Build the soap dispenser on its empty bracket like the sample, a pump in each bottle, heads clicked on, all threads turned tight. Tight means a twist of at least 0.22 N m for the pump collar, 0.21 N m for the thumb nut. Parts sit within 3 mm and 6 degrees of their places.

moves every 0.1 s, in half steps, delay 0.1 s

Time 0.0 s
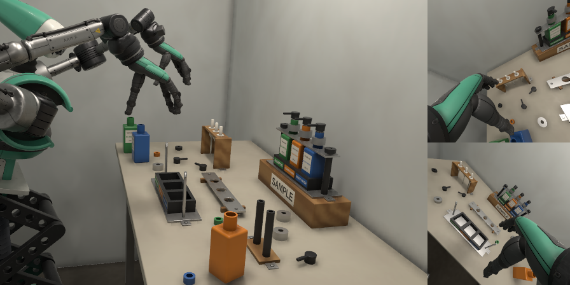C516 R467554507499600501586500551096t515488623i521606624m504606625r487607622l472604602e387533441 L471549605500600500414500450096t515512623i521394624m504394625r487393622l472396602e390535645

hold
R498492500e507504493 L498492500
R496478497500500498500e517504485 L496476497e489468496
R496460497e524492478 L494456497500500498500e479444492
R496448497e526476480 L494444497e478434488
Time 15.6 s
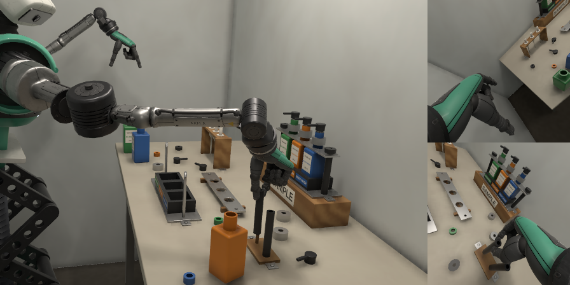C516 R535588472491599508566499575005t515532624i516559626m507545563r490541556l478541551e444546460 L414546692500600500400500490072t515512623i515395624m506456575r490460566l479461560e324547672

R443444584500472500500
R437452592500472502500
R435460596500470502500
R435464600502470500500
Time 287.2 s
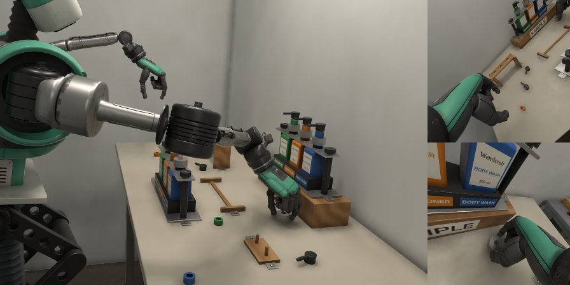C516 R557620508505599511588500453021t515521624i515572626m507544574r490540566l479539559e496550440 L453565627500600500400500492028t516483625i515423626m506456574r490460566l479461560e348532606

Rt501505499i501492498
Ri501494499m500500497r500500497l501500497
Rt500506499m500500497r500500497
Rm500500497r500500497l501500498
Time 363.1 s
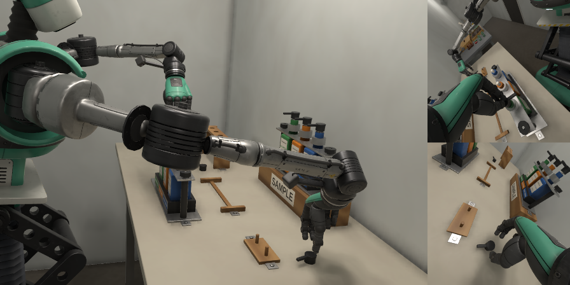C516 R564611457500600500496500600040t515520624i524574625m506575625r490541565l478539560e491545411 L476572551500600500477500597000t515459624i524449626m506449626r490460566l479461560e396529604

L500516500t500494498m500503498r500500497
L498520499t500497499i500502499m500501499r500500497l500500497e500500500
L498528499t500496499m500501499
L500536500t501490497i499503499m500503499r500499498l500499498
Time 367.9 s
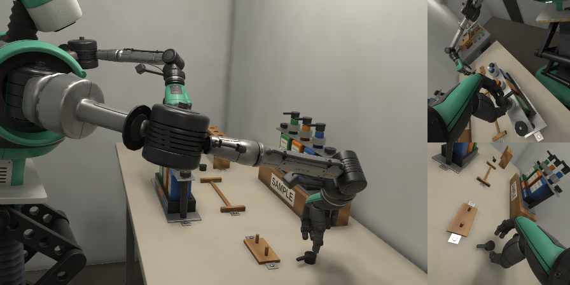C516 R564611457500600500496500600040t515520624i524574625m506575625r490541565l478539560e491545411 L476578551500600500477500597019t515472624i524437625m506437625r490459557l478459552e396531605

L498502499t502477492i498511496m500512495
Lt502475492i498512496m500513495
L500500500502500501500t502475491
L501500498508500505500e517484492
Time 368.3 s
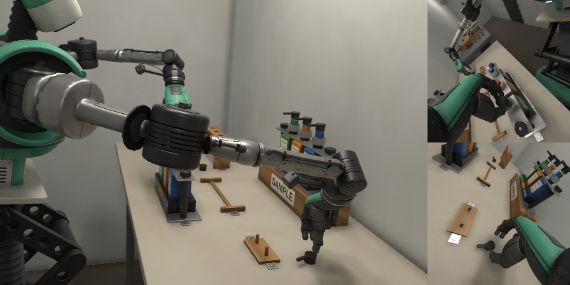C516 R564611457500600500496500600040t515520624i524574625m506575625r490541565l478539560e491545411 L476578550500600500477500597018t515471624i524438625m507438625r490457556l478458551e396531605

L502500497515500510500i498512496
L502498497512500508500t502475491
hold
hold
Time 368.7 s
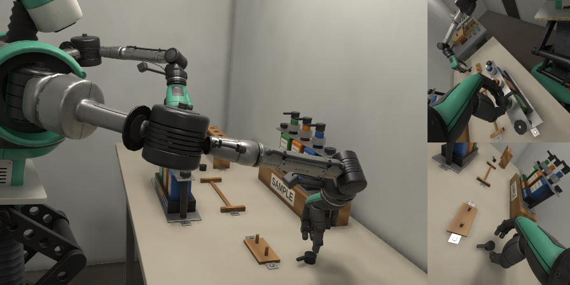C516 R564611457500600500496500600040t515520624i524574625m506575625r490541565l478539560e491545411 L476578550495600507477492597018t515471624i524437625m507438625r490457556l478458551e399528603

hold
hold
hold
R494490501500508500500 Lt502481494i499509497m499510496
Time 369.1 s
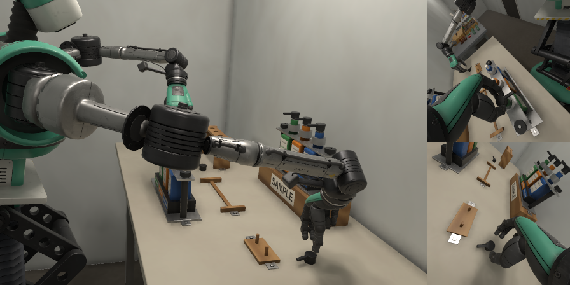C516 R564611457500600500496500600040t515520624i524574625m506575625r490541565l478539560e491545411 L476578550495600507477492597018t515471624i524438625m507438625r490457556l478458551e399528603

R489476502500514500500t500497500i499503500m500502500 Lt500493498i500503499m500504499
R478450505501522498500 Lt500501500i500499500m500499500
R467426510501530498500i500502500 L498500499t500501500i499499500m500499500
R458406513501536498500 Lt500501500i499498500m500498500
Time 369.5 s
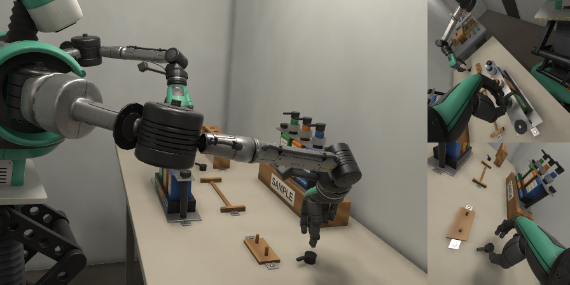C516 R562606457500600500506500600043t515518624i523576625m506576625r490541565l478539560e487542404 L476578550495600507477492597020t515472624i524437625m507437626r490457556l478458551e399528603

R453396515500538500500 Lt500502500i500498500m500498500
R451394516502540501500 Lt500505500i500494500m500492500r500501501l500501501
R451396516502540501500 L500498500t500506500i500494500r500502504l501502503
R454404516502538501500 L500486500t500504500r500501504l501502505
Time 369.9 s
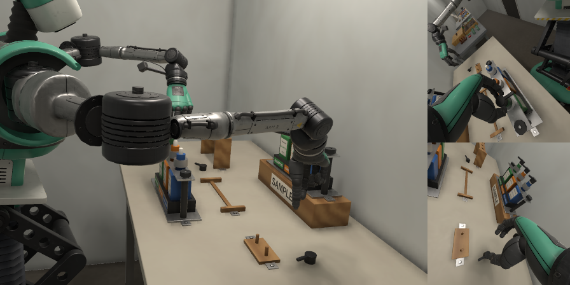C516 R551582461501600500537500593045t515517624i524576625m506577625r490541565l478539560e475536388 L476578550495600507477492597029t515476624i524432625m507432626r490458557l478459552e399528603

R461416513502534501500 L499470502500498500500t500501500r500501503
R473440509501526503500 L495458516500486500500t500499500r500501506
R484466506499518502500 L489454536500474500500t500501500i500498500m499498500l500500502
R493484503500510500500 L479460562499462497500t500505500i500494500m499495500e435484520
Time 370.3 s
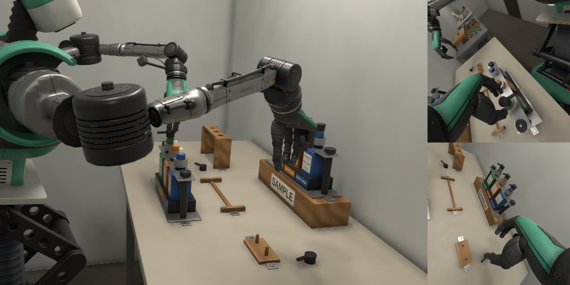C516 R544567463500600500556500583045t515517624i524576625m506577625r490541565l478539560e472534385 L475571552495600507471492595034t515478624i523429625m507428626r490460563l479461556e395526604

L469470585498454496500l500500502e417490522
L466480597497452498500l500500502
L466488602497452498500
L466492602498452499500
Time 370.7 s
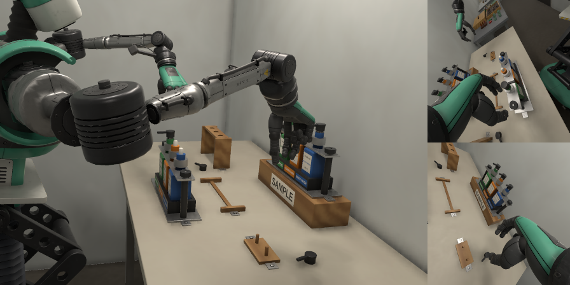C516 R543565463501600500559499581045t515517624i524576625m506577625r490541565l478539560e472534385 L470566568495600504445494583044t515483624i524423625m506424626r490460566l478461558e381525608

L466494602499452497500
L466496602501454498500
L464498600501454498500
L464500600499454497500
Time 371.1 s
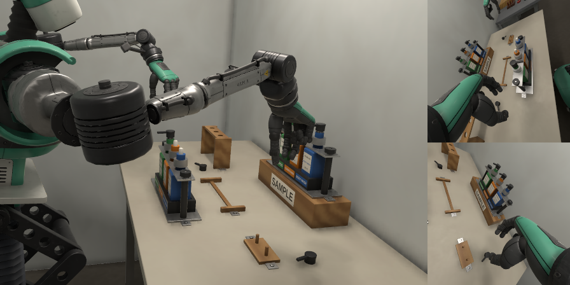C516 R543566463501600500558500581045t515517624i524576625m506577625r490541565l478539560e472534385 L463565590496600501419496559045t515483624i524423625m506423626r490460566l478461559e364529609

L466502602499452497500
L467502600501452498500
L466502597502452497500
L470504588502454497500
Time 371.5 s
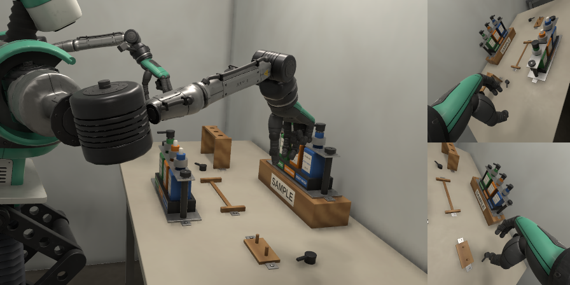C516 R543566463501600500558500581045t515517624i524576625m506577625r490541565l478539560e472534385 L456565611498600499404498527045t515483624i524423625m506423626r490460566l478461559e353532608

L473504575501458498500
L482502550501468498500
L492500528503478499500
R500500500 L498500511503490499500
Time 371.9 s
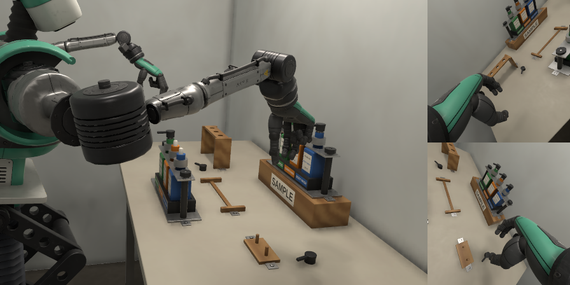C516 R543566463501600500558500581045t515517624i524576625m506577625r490541565l478539560e472534385 L450566627500600499400500497045t515483624i524423625m506423626r490460566l478461559e347534606

hold
L498500499500500500500
hold
hold
hold
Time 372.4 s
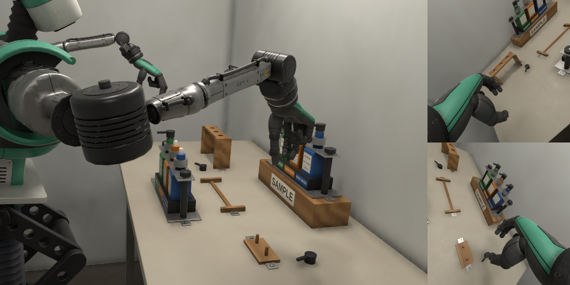C516 R543566463501600500558500581045t515517624i524576625m506577625r490541565l478539560e472534385 L450566629500600500400500492045t515483624i524423625m506423626r490460566l478461559e346534606

B503499500
B510495499
B519490498
B526486498
B529486498
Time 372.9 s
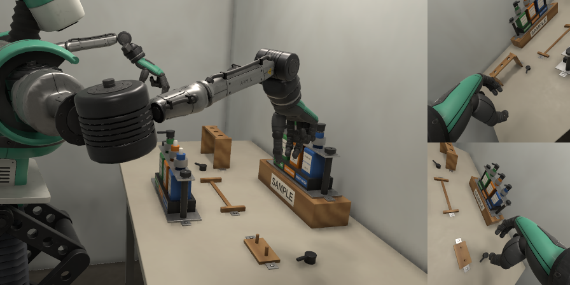C516 R546565463501600500559499581045t515517624i524576625m506577625r490541565l478539560e476534385 L453566629501600500400501493045t515483624i524423625m506423626r490460566l478461559e351534606

B525488498
B516492498
hold
hold
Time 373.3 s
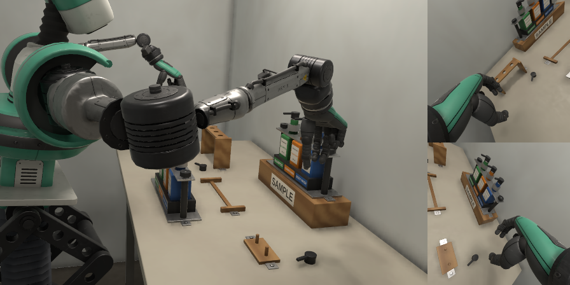C516 R561567463500600500559500581045t515517624i524576625m506577625r490541565l478539560e487534385 L469566629500600500400500493045t515483624i524423625m506423626r490460566l478461559e363534607

hold
hold
hold
hold
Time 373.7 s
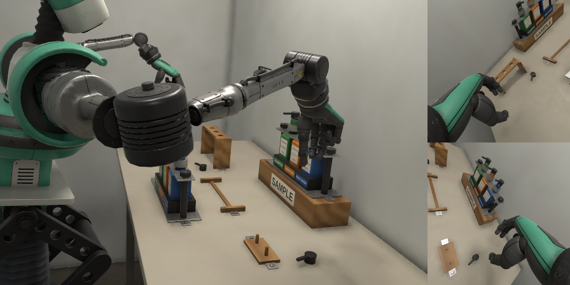C516 R558565462501600500559499581045t515517624i524576625m506577625r490541565l478539560e487534385 L466566629501600500400501493045t515483624i524423625m506423626r490460566l478461559e363534607

hold
hold
hold
hold
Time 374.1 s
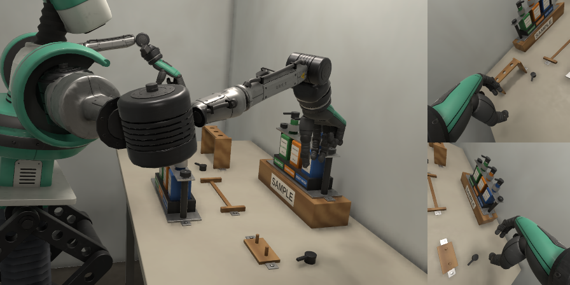C516 R559566462501600500559500581045t515517624i524576625m506577625r490541565l478539560e487534385 L467566629500600500400500493045t515483624i524423625m506423626r490460566l478461559e363534607

R503506499500492500500
R502514497500482500500t500502500i500498500m500498500
R503532495500466500500t500508499i499496499m500497499l501500499
R504550493500454500500t500502500i500498500m500498500l501500500
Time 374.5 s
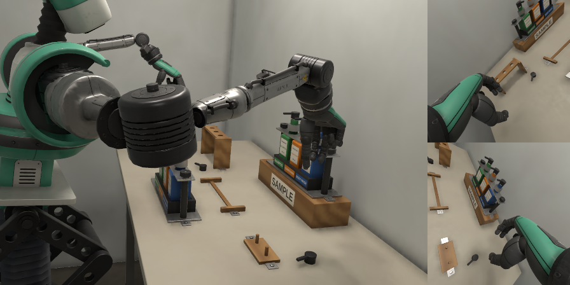C516 R559567462501600500554500584044t515517624i524576625m506576625r490541565l478539560e487534385 L467566629500600500400500493045t515483624i524423625m506423626r490460566l478461559e363534607

R508570491499444502500t501509499i499496499m500496499l500500499
R512580489499438502500t500498501i500501501m500500501l500500501
R512586489500436500500
R512586489500438500500
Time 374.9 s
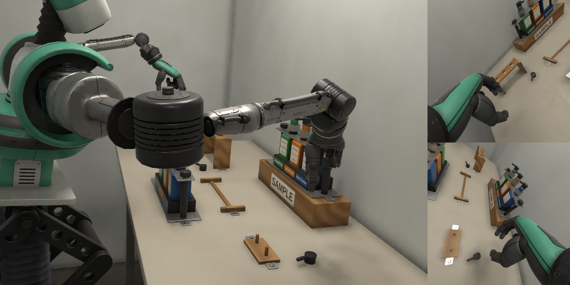C516 R561581460500600500518500598033t515524624i523572625m506573625r490541565l479539559e491536389 L467566629500600500400500493045t515483624i524423625m506423626r490460566l478461559e363534607

R509586489500438500500m500501500
R509586489500438500500
R508580491500444500500e539522562
R507568493498452499500e534518559
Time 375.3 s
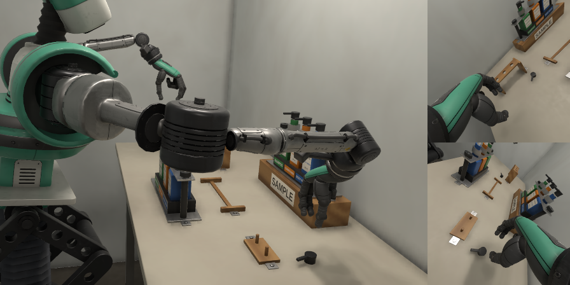C516 R563599458500600501473499596039t515520625i523575626m506574625r490541566l479539560e500541399 L467566629500600500400500493045t515483624i524423625m506423626r490460566l478461559e363534607

R503548495498466499500
R499532497498478499500
R500512500
hold
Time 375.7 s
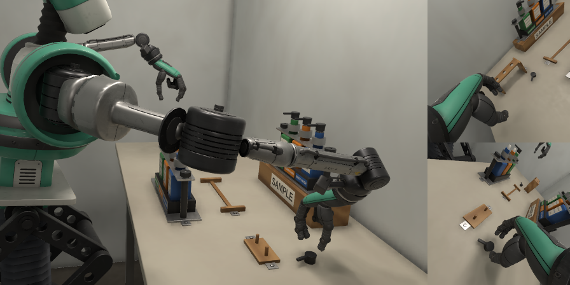C516 R564611457500600500448500586040t515520625i523575626m506574625r490541566l479539560e505545409 L467566629500600500400500493045t515483624i524423625m506423626r490460566l478461559e363534607

R501500498500500500500
hold
hold
hold
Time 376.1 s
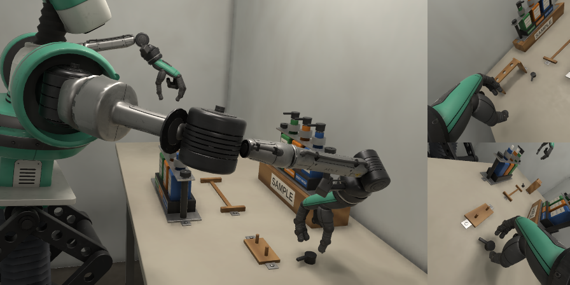C516 R564611457500600500447500585040t515520625i523575626m506574625r490541566l479539560e505545410 L467566629500600500400500493045t515483624i524423625m506423626r490460566l478461559e363534607

hold
R498514499
R498532499t500504500i500496500m500497500
R500540500t500506500i500493500m500495500
R500536500m500495500
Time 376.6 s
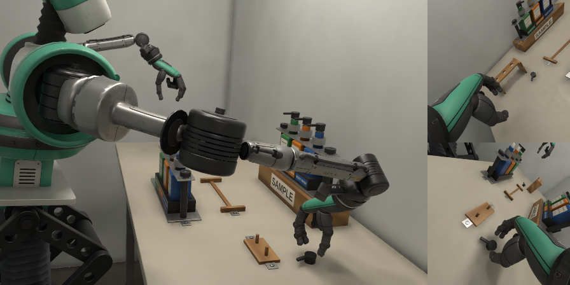C516 R564614457500600500447500585038t515520625i523574626m506574625r490541566l479539560e505547410 L467566629500600500400500493045t515483624i524423625m506423626r490460566l478461559e363534607

R500522500t500505500i500493500m500495500
Rt500505500i500493500m500495500
Rt500505500i500493500m500495500
Rt500505500i500493500m500495500
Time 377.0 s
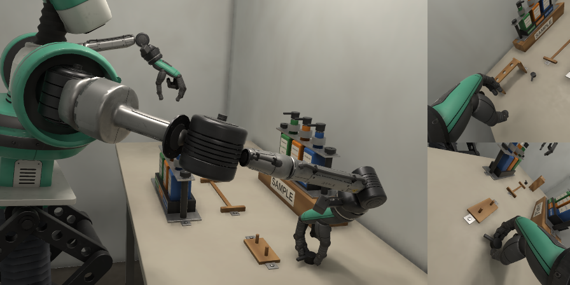C516 R564620457500600500447500585024t515527625i523565626m506567625r490541566l479539560e506549412 L467566629500600500400500493045t515483624i524423625m506423626r490460566l478461559e363534607

Rt500500499i500498499m500495500
Rt500500499m500494500
Rt501513496i499492497m500496498l500500499
Rt502525493i498487496m500493496r500500497l501500497
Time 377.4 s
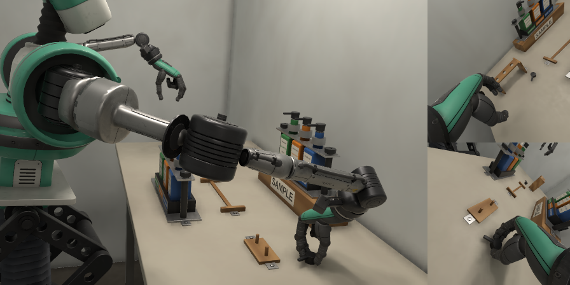C516 R564619457500600500447500585021t515526625i524562626m506562626r490541566l479539560e506549412 L467566629500600500400500493045t515483624i524423625m506423626r490460566l478461559e363534607

Rt503525493
Rt503523493m499492496r500500497
R500500500t503521493i498487496m499490496r500500497l501500497
hold
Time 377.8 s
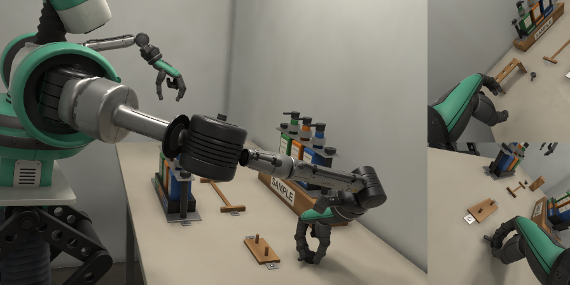C516 R564619457500600500447500585017t514530624i524562626m507563625r490541563l479539557e506549412 L467566629500600500400500493045t515483624i524423625m506423626r490460566l478461559e363534607

R500498500r500500497
R496486502t504521493r500500497l500500498
R487472509500502500500
R466458524500504500500
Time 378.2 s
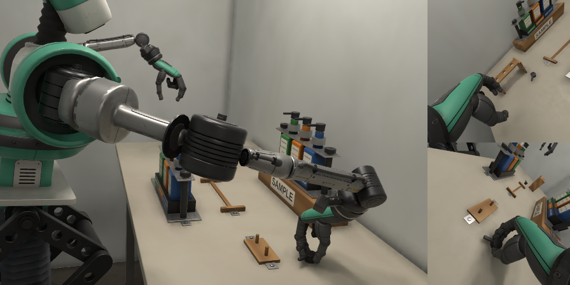C516 R564619457500600500447500585017t514530624i525561626m506563625r490540560l479539554e506548411 L467566629500600500400500493045t515483624i524423625m506423626r490460566l478461559e363534607

R441446541500506500500r500501498l500501498
R421438554501508498500e469466440
R411436562501510498500t504524492i497486495m499490495
R406436566502510501500t504527490i496484494m499488494r499501499l500501499
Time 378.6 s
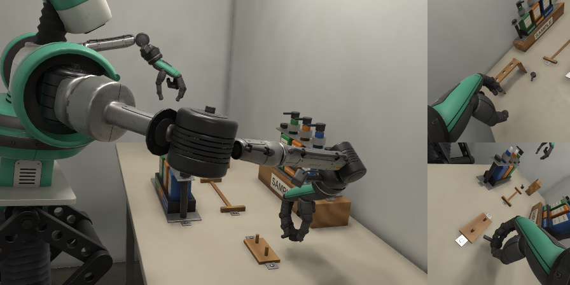C516 R553608465501600500451501587017t515530624i525561626m506563625r490541557l479540552e501543401 L467566629500600500400500493045t515483624i524423625m506423626r490460566l478461559e363534607

R406438566501508503500t505529489i496483494m500487494
R406440566502508501500r499501499l500501499
R405442568502508501500m500488495r500501499l500501499
R404442567502508501500
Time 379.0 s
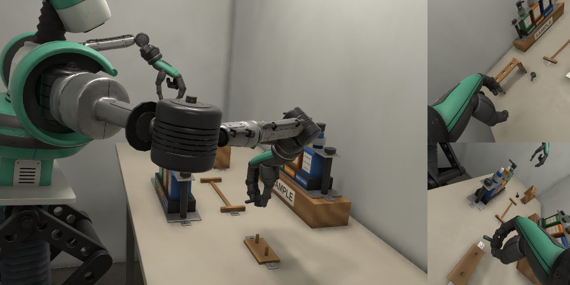C516 R530594480501600500457501590016t515530624i524561626m507562625r490542556l478541551e495539393 L467566629500600500400500493045t515483624i524423625m506423626r490460566l478461559e363534607

R404442567502508501500t504527490i497485494m499489495
R402444569502508501500t504530489i496483494m499488495r500501500e510482511
R402444569502508501500t504526490i497485494m499489495e516478520
R402448569501510503500t504522493i497487496m499492497e522480528
